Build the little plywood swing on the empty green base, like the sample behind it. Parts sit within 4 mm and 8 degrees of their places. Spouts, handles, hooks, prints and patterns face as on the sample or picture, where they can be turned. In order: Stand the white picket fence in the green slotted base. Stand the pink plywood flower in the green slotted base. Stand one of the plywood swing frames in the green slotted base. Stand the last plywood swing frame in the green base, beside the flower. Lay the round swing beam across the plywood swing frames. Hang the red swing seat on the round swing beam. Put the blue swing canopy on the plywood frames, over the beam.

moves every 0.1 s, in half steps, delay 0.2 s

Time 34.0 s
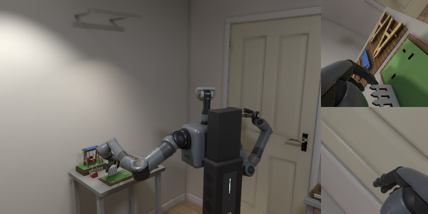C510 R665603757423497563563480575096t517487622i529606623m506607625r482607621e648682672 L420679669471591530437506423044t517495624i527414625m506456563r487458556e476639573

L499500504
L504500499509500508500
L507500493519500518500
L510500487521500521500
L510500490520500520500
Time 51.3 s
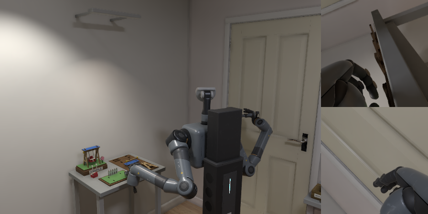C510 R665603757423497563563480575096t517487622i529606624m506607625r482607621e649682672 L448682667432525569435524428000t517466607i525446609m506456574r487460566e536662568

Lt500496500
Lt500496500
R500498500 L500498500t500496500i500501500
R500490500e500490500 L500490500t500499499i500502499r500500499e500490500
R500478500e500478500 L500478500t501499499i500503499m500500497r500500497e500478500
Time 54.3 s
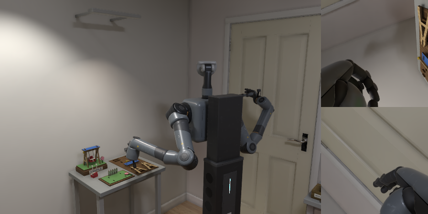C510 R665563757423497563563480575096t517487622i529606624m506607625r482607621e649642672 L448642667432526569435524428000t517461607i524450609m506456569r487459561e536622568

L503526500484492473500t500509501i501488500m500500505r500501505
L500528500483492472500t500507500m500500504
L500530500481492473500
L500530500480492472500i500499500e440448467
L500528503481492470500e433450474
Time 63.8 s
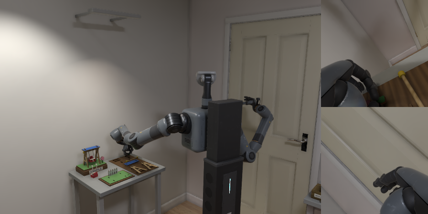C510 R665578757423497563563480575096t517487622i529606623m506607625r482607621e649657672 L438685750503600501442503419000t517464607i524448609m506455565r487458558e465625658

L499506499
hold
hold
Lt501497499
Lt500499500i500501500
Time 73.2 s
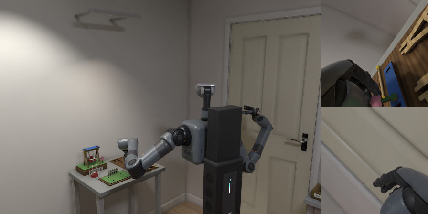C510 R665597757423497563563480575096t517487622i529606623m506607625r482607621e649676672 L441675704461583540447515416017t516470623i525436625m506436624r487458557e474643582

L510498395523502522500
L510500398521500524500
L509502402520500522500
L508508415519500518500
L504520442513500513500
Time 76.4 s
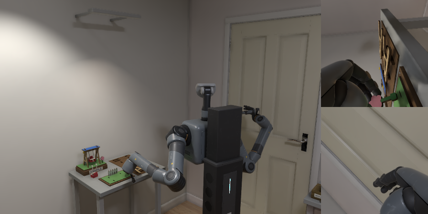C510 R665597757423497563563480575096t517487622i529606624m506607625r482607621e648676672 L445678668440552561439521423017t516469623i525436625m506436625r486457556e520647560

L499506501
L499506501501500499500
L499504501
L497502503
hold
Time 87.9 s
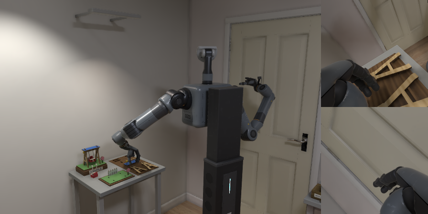C510 R665541757423497563563480575096t517487622i529606623m506607625r482607621e649620672 L455676692508599492432500427045t516484623i526422625m506422624r487460567e464593607

L500548500501500501500
L503552500
L500538500
L500520500
hold
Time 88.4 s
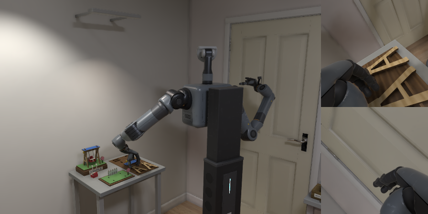C510 R665541757423497563563480575096t517487622i529606623m506607625r482607621e649620672 L455685692508599492432500427045t516484623i526422625m506422624r487460567e467598610

hold
hold
Lt501497500i500503500m500503500
Lt501495500i500505500m500505500
Li499506500
L500500500t500496500i499506500m500505500
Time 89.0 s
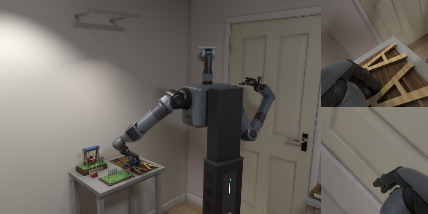C510 R665541757423497563563480575096t517487622i529606624m506607625r482607621e649620672 L455687692508599492432500427041t517482623i526424625m506424624r487460567e467598610

Lt500497500i499506500m500505500
Lt500497500i499506500m500505500
Lt500497500i499506500m500499500
Lt500496499i500503499m500502499
Lt501484496i499508497m500508497r500500498
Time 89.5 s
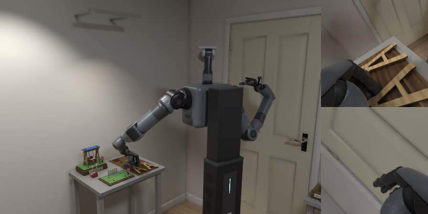C510 R665541757423497563563480575096t517487622i529606624m506607625r482607621e649620672 L456687693508599492432500427031t517478623i525432625m506429625r487460567e467598610

Lt503473492i499513496m500515495r500500497
Lt503471490i499516495m500516494
Lt504471491i499517495m500516495r500500497
Lt504472490r500500497
hold
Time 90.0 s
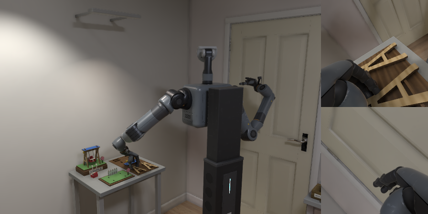C510 R665541757423497563563480575096t517487622i529606623m506607625r482607621e649620672 L456687693508599492432500427026t516474623i525433625m506431624r487460564e467598610

Lr500500497
hold
hold
Lr500499498
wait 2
L499480499499498501500i499518494r500499498
L496458496499496504500
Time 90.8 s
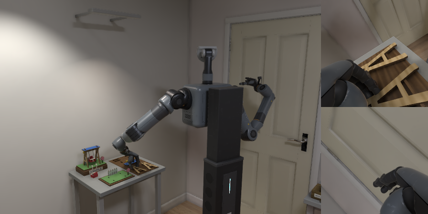C510 R665541757423497563563480575096t517487622i529606623m506607625r482607621e649620672 L456687693508599492432500427025t516474623i525433625m506431625r487459558e467598610

L490442487500490511500
L486436475502482518500
L481438470502476524500
L481444470503476525500
L481448470503476525500
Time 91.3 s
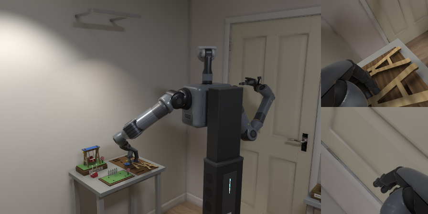C510 R664541757423497563562480575096t517487622i529606623m506607625r482607621e649620672 L453675689500600492438494422025t517474623i525433625m506431624r487458556e465590600

L480454472502476524500
L480458472500474525500
L480464472500474525500
L481468473502476527500
L480472472502476527500
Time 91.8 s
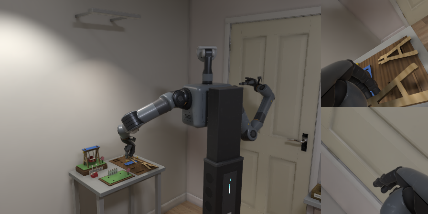C510 R664541757423497563563480575096t517487622i529606623m506607625r482607621e649620672 L446660681475596491464482409025t517474623i525433625m506431624r487458556e467575583

L480474472502476527500
L477478472500476525500
L477482472500474525500
L479484473502474527500
L479488473502476527500
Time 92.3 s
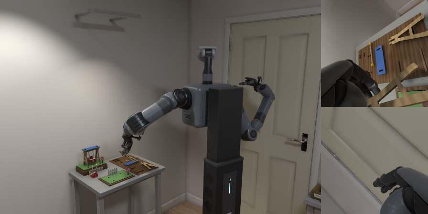C510 R665541757423497563563480575096t517487622i529606623m506607625r482607621e649620672 L440653673456588484491478403025t517474623i525433625m506431624r487458556e476579574

L477490472502476527500
L477492472502476527500
L479494473502476527500
L479500473499476527500
L479502473499476527500
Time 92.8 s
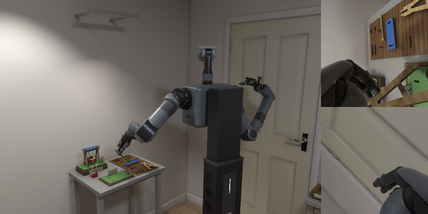C510 R665541757423497563563480575096t517487622i529606623m506607625r482607621e649620672 L434649665440576473519481404025t517474623i525433625m506431624r487458556e488590570

L479506473502476527500
L476508473502476527500e527532510
L476514473502474527500e521530515
L476518473500474525500e521532518
L476522473500476525500
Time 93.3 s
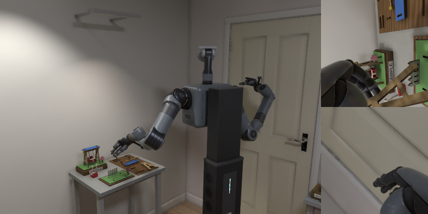C510 R665541757423497563563480575096t517487622i529606623m506607625r482607621e649620672 L427650657432560459544489411025t517474623i525433625m506431624r487458556e496599573

L477526475502476527500
L477530472502476527500
L477532475500478525500
L484538482500484517500
L490540490500490511500
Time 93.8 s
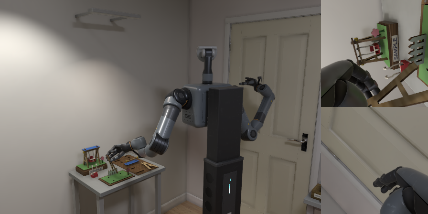C510 R665541757423497563563480575096t517487622i529606623m506607625r482607621e649620672 L421656650430545444563503423025t517474623i525433625m506431624r487458556e500606579

L494526494
hold
hold
hold
L500502500499498499500
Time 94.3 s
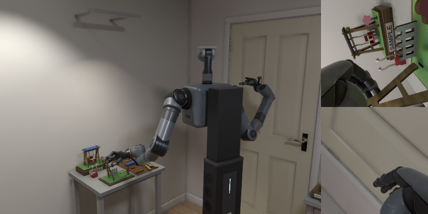C510 R665541757423497563563480575096t517487622i529606623m506607625r482607621e649620672 L419663647431538438569509428025t517474623i525433625m506431624r487458556e501610584

L500504503497498497500
L500504503
L500506500
L501506499
L500506500
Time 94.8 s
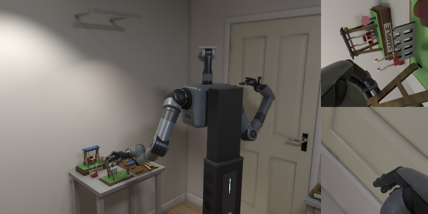C510 R665541757423497563563480575096t517487622i529606623m506607625r482607621e649620672 L419664647432538437570507429025t517474623i525433625m506431624r487458556e501611585

L497504497
L496502496
L496502496
L499502499499500501500
L506500506490500510500
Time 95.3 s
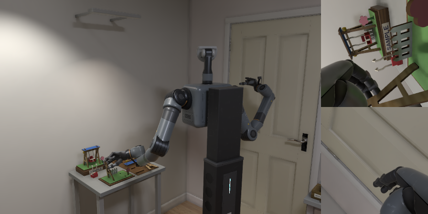C510 R665541757423497563563480575096t517487622i529606623m506607625r482607621e649620672 L418665646432538437570507429025t517474623i525433625m506431624r487458556e501611585

L516500515483500517500
L520500520480500520500
L520502520480500520500t505471490i499517495m500515494r500499500
L517504517482500519500
L513506513486500514500
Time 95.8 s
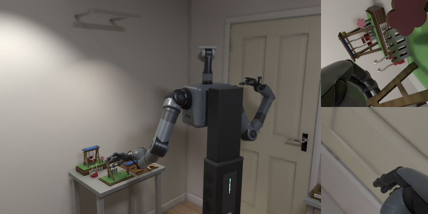C510 R665541757423497563563480575096t517487622i529606624m506607625r482607621e649620672 L421664649428521434569507428025t517474623i525433625m506431625r487458556e500614590

L507506507492500506500
L503508503
L500506500500500500500
hold
hold
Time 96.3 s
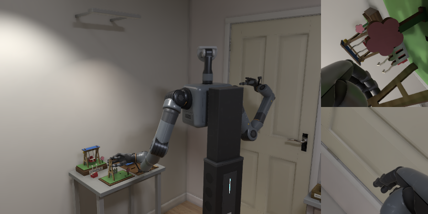C510 R665541757423497563563480575096t517487622i529606623m506607625r482607621e649620672 L424664652427509432568507427025t517475623i525433625m506431624r486457556e500616594

L500506497
L500508497
L500512494
L500516494
L500520492
L501522490
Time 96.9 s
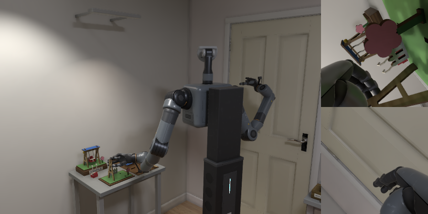C510 R665541757423497563563480575096t517487622i529606623m506607625r482607621e649620672 L424665652427508433568508427025t516474623i525433625m506431625r486457556e500616594

R496498499 L501524490
L501520490
hold
hold
hold
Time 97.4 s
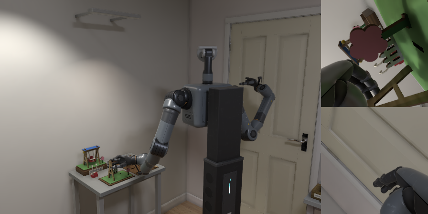C510 R665541757423497563563480575096t517487622i529606623m506607625r482607621e649620672 L424668651426508433568508427026t514474623i525432625m506432624r486457556e500616595

Lt509472490i498519493
L500510494
L499514496
L496518496
hold
hold
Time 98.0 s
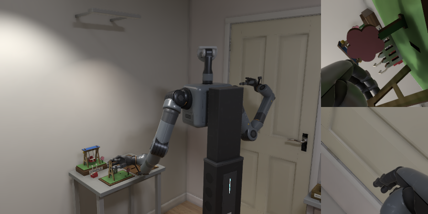C510 R665541757423497563563480575096t517487622i529606623m506607625r482607621e649620672 L423668651427508433568508427026t515474623i525432625m506432624r486457556e500617595

hold
L499518496t510471490
L499520496
Lt506471490i499518495
L499520496
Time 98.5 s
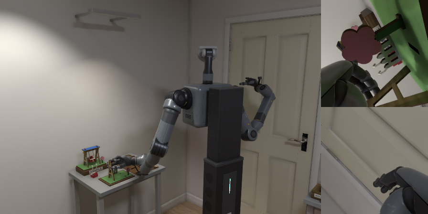C510 R665541757423497563563480575096t517487622i529606623m506607625r482607621e648620672 L423668651427508432568508427026t514474623i525432625m506432624r486457556e500617596

hold
hold
hold
hold
L504506501t505485497i499510498m500507498
L509500506t500499500i500501500m500501500
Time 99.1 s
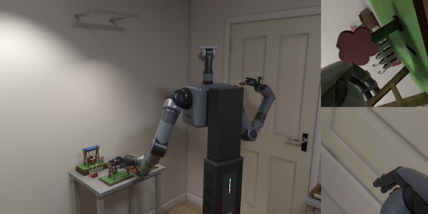C510 R665541757423497563563480575096t517487622i529606623m506607625r482607621e648620672 L423669651427508433568508427026t511474622i525432625m506432624r486457556e500617596

L504500504t499501500i500499500m500499500
L503500500t499501500i500498500m500498500
Lt500501500i500498500m500498500
L501498501t500502500i500498500m500497500
L507496510t503508500i501492499m500492500r500501504
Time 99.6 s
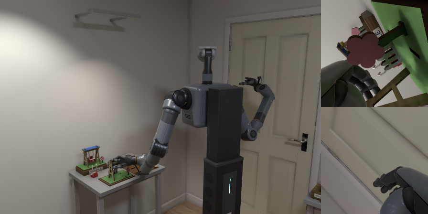C510 R665541757423497563563480575096t517487622i529606623m506607625r482607621e649620672 L424669652427509432568507427031t510477623i526429626m506429625r486457556e500617596

L517492520t504508500m500492500r500502506
L527484527t505506501i501495500m500495500r500503507
L531478528i500499500r500501506
L520484517
L506494506t501500500r500500503
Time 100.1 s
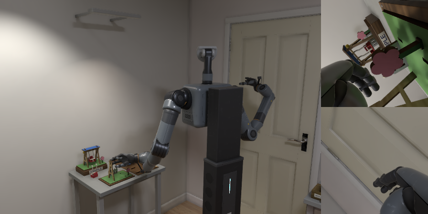C510 R665541757423497563563480575096t517487622i529606623m506607625r482607621e649620672 L429665657427509432568507427047t515485624i526422625m506422625r487460564e502618597

hold
hold
hold
hold
L509492508499506493500
L516488515498512484500e496490476
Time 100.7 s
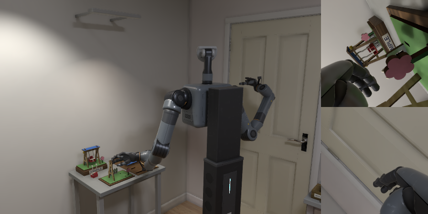C510 R664541757423497563563480575096t517487622i529606624m506607625r482607621e649620672 L430665658427509432568507427046t516485624i526422625m506422625r487460567e503618597

L520490520498516479500
L524496524498520473500
L527500527497520472500
L527502527497520472500
L526502528498520473500
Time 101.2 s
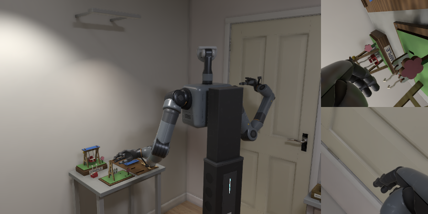C510 R665541757423497563563480575096t517487622i529606623m506607625r482607621e649620672 L435663663421522443558494419046t516485624i526422625m506422625r487460567e503615591

L526502525500520472500
L526502525498522470500
L524502527497522472500
L524502529497520472500
L526502528498520470500
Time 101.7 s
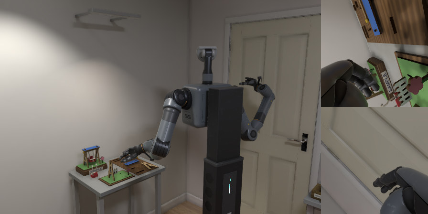C510 R665541757423497563563480575096t517487622i529606623m506607625r482607621e649620672 L441664670420541456539481410046t516485624i526422625m506422625r487460567e503613586

L524502527500520472500
L523502525498520473500
L521502527497520472500
L523502528498522470500
L523502528498520470500
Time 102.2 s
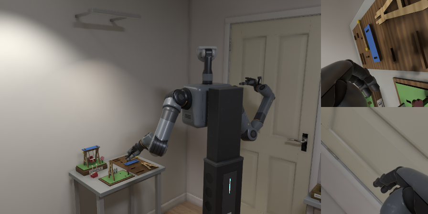C510 R665541757423497563563480575096t517487622i529606623m506607625r482607621e649620672 L449666679427562471512470405046t516485624i526422625m506422625r487460567e497610585

L523502528498520470500
L523502528498520470500
L521504527497520472500
L523504528497520472500
L523504528498520470500e455478520
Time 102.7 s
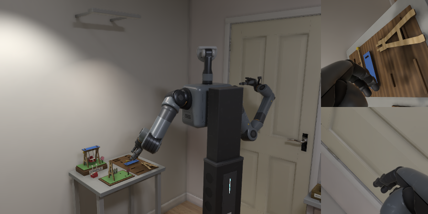C510 R665541757423497563563480575096t517487622i529606623m506607625r482607621e649620672 L456667687442580483485469406046t516485624i526422625m506422625r487460567e487606587

L523504528498520470500
L521504527498520470500
L520504528498522470500
L522504529498520470500
L523504528497520469500
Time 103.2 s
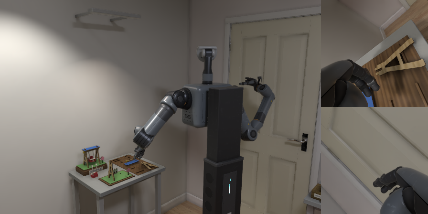C510 R665541757423497563563480575096t517487622i529606624m506607625r482607621e649620672 L462669695463592490460474412046t516485624i526422625m506422625r487460567e476601594

L523504528495520470500
L522506529497520472500
L522506529498520470500
L522508529498520470500
L522512529498520470500
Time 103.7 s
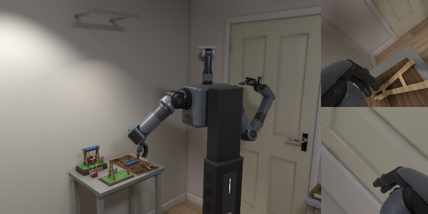C510 R665541757423497563563480575096t517487622i529606623m506607625r482607621e649620672 L468670702485599492440485422046t516485624i526422625m506422625r487460567e471600603

L517522522498516476500
L513530515498510484500
L507522507499506493500
L501508501501502499500
hold
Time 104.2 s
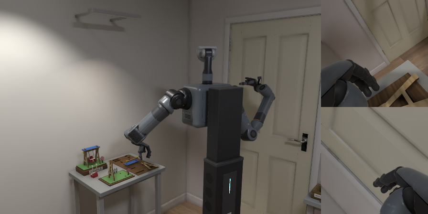C510 R664541757423497563563480575096t517487622i529606623m506607625r482607621e649620672 L474675709507599491426499432046t516485624i526422625m506422625r487460567e470603616

hold
hold
hold
L500524500
L500548500
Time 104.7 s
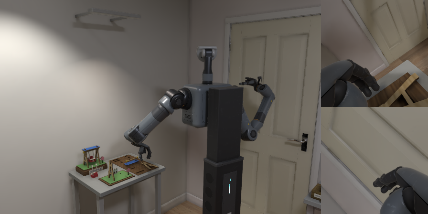C510 R665541757423497563563480575096t517487622i529606624m506607625r482607621e649620672 L474676709507599492426500433046t516485624i526422625m506422625r487460567e470604617

L500552500
L500538500499500501500
L500520500
L500506500500500500500
hold
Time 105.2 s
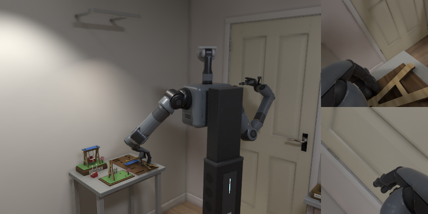C510 R664541757423497563563480575096t517487622i529606623m506607625r482607621e649620672 L474687709507599491426499433046t516485624i526422625m506422624r487460567e473607621

hold
Lt501497500i500503500m500503500
Lt501495500i500505500m500505500
Li500505500
Lt500495500i499506500m500505500
Lt500496500i499506500m500499500
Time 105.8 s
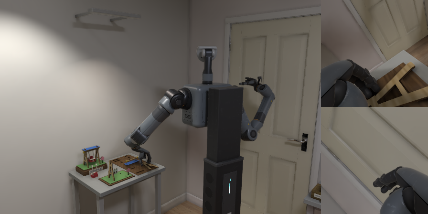C510 R665541757423497563563480575096t517487622i529606623m506607625r482607621e649620672 L474687709507599492426500433039t517481624i526426625m506425625r487460567e473607621

Lt500496500i499506500m500499500
Lt500496500i499506500
Lt500501500i500501500
Lt501489497i500506498m500506498r500500499
Lt502477493i499511496m500512496r500500497
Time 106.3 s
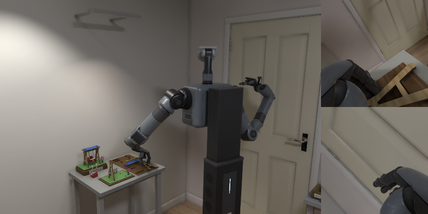C510 R665541757423497563563480575096t517487622i529606623m506607625r482607621e649620672 L474687709507599491426499433033t517478624i525432625m506425624r487460567e473607621

Lt503468489i499516495m500516495
Lt504472490i499518494r500500497
Li498519494r500500497
Lt504472490r500500497
Lr500500497
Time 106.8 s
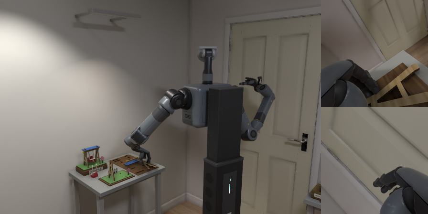C510 R665541757423497563563480575096t517487622i529606623m506607625r482607621e649620672 L474687709507599491426499433026t516473622i525432625m506429623r487460563e473607621

Lm500512497r500500497
hold
Lt505472490r500499498
hold
hold
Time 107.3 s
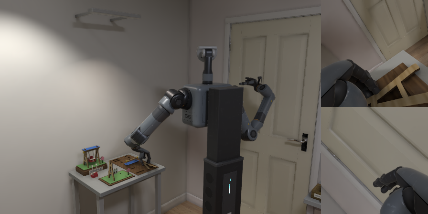C510 R665541757423497563563480575096t517487622i529606623m506607625r482607621e649620672 L474687709507599491426499433026t516473623i525433625m506429624r487459559e473607621

L497480500499498501500t505472490r500499499
L494458494500494506500
L489454483502486513500t505475492i499517495m500510497r500499499
L483460475503478520500t504481495i499514496m500507498r500499499
L481466470503476525500
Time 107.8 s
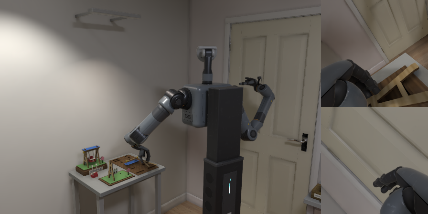C510 R664541757423497563563480575096t517487622i529606623m506607625r482607621e649620672 L472680708502600492429496429026t517474623i525433625m506430624r487458557e471604615

L480472469503474525500t503477493i499516495m500508497
L478478471503474525500t503473491i499517495m500509497
L478480471503474525500t504471489i498518494m500511496
L481480470503474525500
L480478472505474527500
